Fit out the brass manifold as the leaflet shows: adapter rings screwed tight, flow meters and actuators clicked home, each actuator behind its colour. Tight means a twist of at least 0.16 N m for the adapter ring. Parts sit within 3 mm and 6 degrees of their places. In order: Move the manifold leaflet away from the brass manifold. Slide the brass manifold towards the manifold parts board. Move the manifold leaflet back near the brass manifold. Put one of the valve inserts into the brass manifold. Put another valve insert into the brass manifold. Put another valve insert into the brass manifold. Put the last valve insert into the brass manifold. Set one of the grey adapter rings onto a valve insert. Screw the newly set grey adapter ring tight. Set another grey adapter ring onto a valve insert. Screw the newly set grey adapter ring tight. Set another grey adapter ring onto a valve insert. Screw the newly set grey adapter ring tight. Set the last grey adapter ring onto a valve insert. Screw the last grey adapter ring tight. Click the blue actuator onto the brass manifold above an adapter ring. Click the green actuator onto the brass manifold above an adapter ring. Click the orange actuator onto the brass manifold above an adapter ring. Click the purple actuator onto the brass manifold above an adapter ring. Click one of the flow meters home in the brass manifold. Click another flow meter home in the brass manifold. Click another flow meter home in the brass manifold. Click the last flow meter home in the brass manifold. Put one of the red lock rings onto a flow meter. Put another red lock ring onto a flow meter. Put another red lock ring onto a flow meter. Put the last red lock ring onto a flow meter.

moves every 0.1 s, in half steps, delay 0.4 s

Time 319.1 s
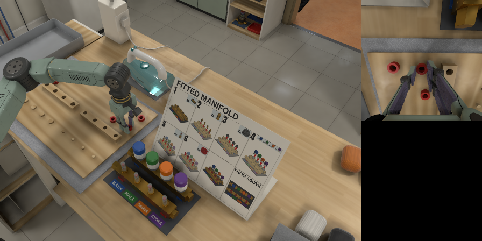C550 R450739444500600500436500423024e362690461

R500448480
R504438454
R506438430
R506440414
R506444404500500500500
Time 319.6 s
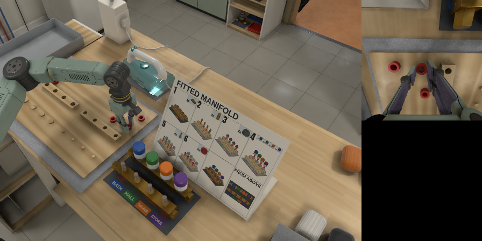C550 R450737443500600500436500423024e362689461

R508452404
R508458398e544472474
R508462396e548474472
R508472396
R508486398
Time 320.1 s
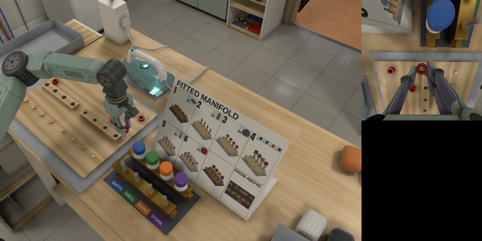C550 R450721426500600500436500423024e368679457

R506506418
R504524446
R502528474
R500516492
hold
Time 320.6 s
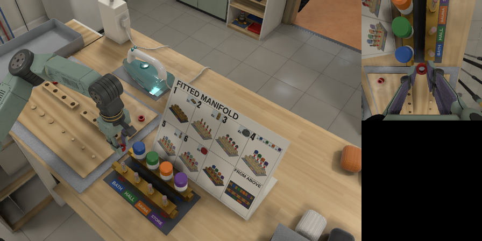C550 R452713399500600500436500423024e379672449

hold
hold
R502510502
R502520502
R500528502
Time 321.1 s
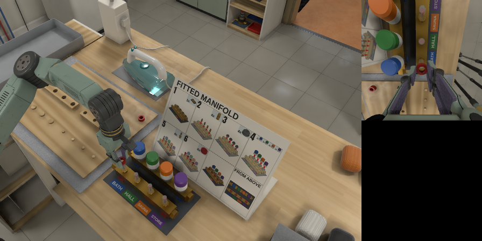C550 R452717392500600500436500423024e383673447

R500528502
R500528500
R500530500
R500528500
R500524500
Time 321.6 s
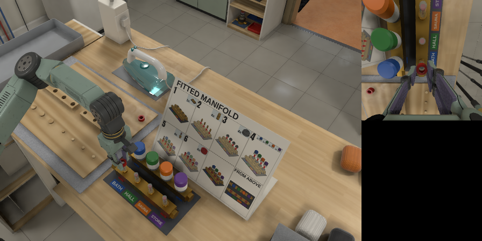C550 R453721392500600500436500423024e383674448

R500520500
R500516500
hold
R500506500
hold
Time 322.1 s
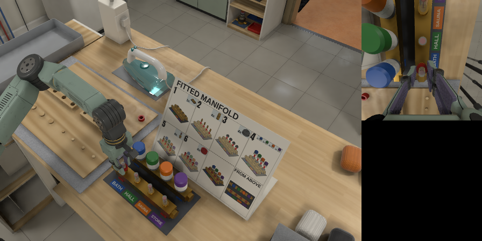C550 R453728392500600500436500423024e383677449

hold
R500504500
R500502500500500500516
R500500500
hold
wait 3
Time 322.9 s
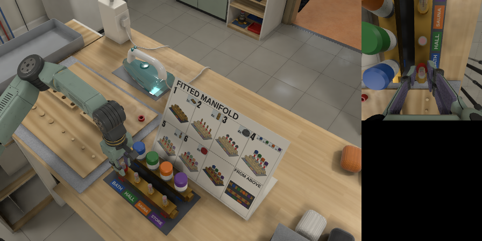C550 R453729392500600500436500423026e383678449

R500496500
R500478500
R500454502
R500430504
R502418514500500500504
R504430542
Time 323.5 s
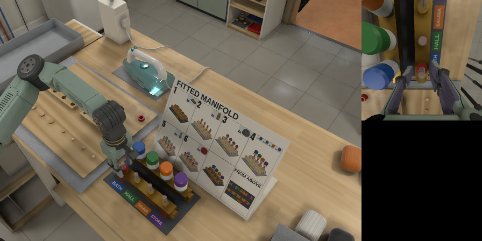C550 R453728392500600500436500423040e383678449

R508454576
R512486598
R514508606
R512522606
R512528604
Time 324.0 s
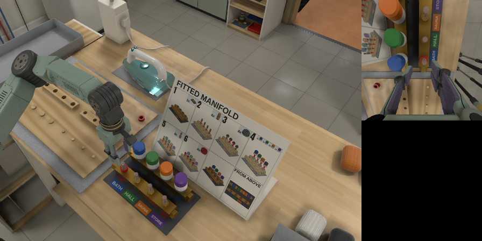C550 R453712396501600500436500423044e381671447

R514536604
R514542604
R512546598
R512548596
R512552592
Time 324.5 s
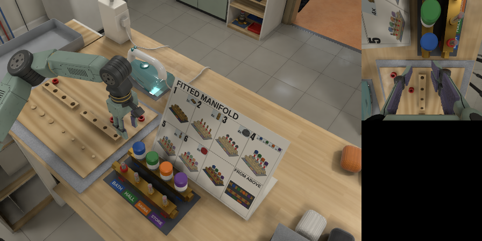C550 R457713422500600499436499423044e375676453

R510556582
R506552560
R504540536
R502522516
R502508504
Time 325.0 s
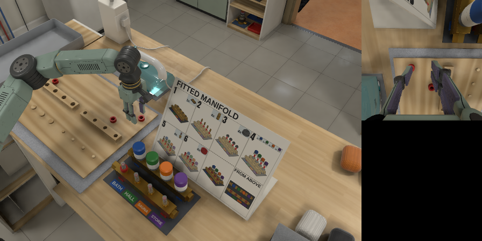C550 R460725447500600499436499423044e373684457

hold
hold
hold
hold
R498514498
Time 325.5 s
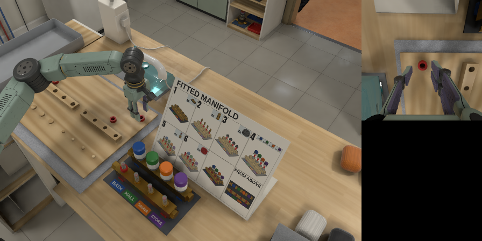C550 R461734456500600500436500423044e372689458

R498528498
R498532498
R500520500
R500510500
hold
hold
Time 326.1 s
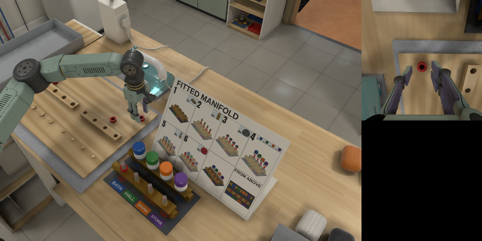C550 R461736456500600500436500423044e372690458

R500500500500500500460
R500500500500500500460
R500500500500500500460
R500500500500500500463
hold
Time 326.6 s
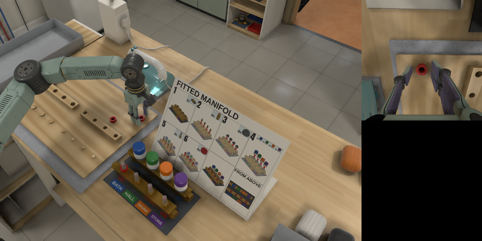C550 R461739456500600500436500423044e371691459

hold
hold
hold
R500496500
R500478500
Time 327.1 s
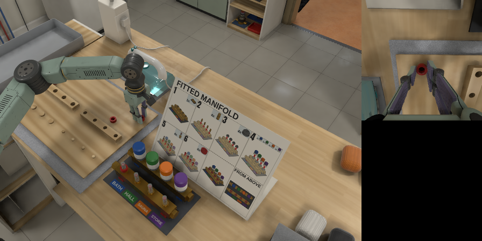C550 R461739456500600500436500423024e371691459

R500454500
R500428494
R500412482
R502408464
R504414444
